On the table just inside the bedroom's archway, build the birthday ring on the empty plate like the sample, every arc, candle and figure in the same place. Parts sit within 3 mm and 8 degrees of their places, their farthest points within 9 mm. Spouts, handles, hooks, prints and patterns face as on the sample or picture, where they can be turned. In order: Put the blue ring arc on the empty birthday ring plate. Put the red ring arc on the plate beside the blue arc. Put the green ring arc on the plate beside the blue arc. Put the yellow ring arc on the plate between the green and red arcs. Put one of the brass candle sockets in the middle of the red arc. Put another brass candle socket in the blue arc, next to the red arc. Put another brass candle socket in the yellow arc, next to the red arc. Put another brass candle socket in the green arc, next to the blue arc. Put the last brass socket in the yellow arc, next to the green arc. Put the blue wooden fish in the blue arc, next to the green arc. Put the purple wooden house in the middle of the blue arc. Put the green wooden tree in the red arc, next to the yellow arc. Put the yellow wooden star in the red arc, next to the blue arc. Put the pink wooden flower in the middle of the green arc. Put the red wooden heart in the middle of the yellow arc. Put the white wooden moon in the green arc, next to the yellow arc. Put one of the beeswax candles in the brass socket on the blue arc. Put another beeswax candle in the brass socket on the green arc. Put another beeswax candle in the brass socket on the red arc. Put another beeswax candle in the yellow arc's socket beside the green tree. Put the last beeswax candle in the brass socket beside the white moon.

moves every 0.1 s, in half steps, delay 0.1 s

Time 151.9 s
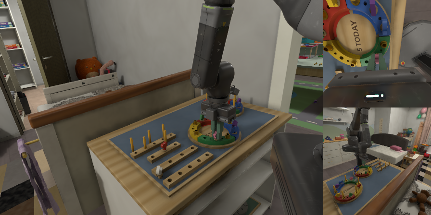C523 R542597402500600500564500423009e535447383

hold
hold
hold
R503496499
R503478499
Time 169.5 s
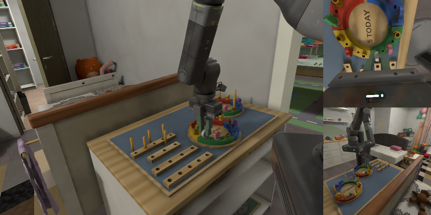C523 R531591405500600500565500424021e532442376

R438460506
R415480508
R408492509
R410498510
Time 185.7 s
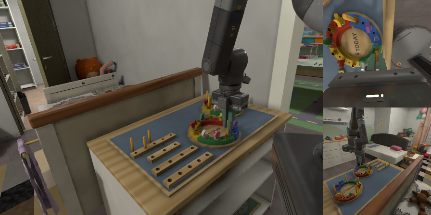C523 R552588403500600500566500424008e545440381

R501512498
R501512498
R501512498
R501514498
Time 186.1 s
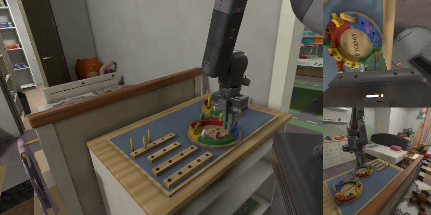C523 R552589403500600500566500424008e544441382

R501516498
hold
hold
R501508498
R501500498500502500512
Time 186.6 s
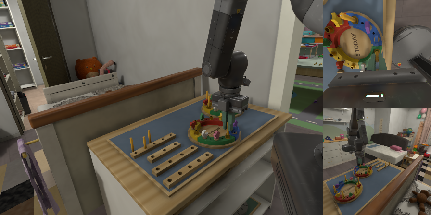C523 R552589403500600500566500424008e544441382

hold
hold
R501498498
R502494501
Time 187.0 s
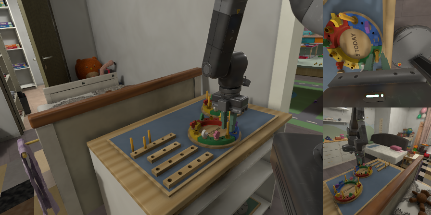C523 R552590403500600500565500424020e544441382

R503476499
R498456499
R485442500
R465442501
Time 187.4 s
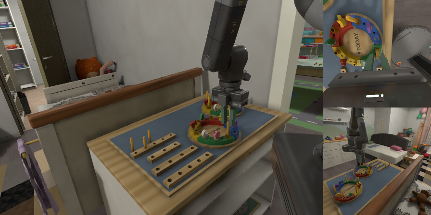C523 R551581403500600500565500424020e546434376

R436464505
R413488509
R401504511
R399510512
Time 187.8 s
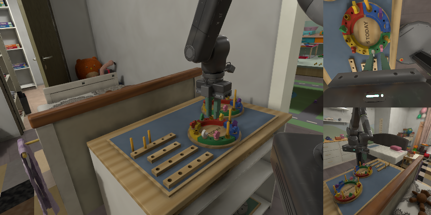C523 R533577405500600500565500424020e538433370

R401512511
R401510511
R401510511
R401512511
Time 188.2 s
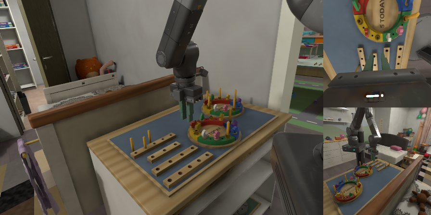C523 R511580408501600500565500424020e526439368

R401512511
R404510509
R415510509
R425512509
